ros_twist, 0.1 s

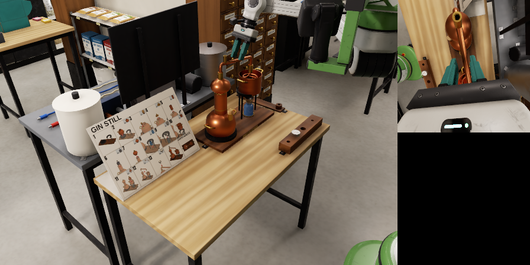R 852 -209 360, 16 36 -92, 97 -24 8, 30. Base. Camera 278 1081 921, 43 -71 -56, -87 -50 -4

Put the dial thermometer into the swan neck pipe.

twist: {linear: {x: -0.187, y: 0.008, z: 0.013}, angular: {x: 0.06, y: 0.07, z: -0.62}}
gripper: {position: 0.034}
cmd_vel: {linear: {x: 0.000, y: 0.000}, angular: {z: 0.00}}
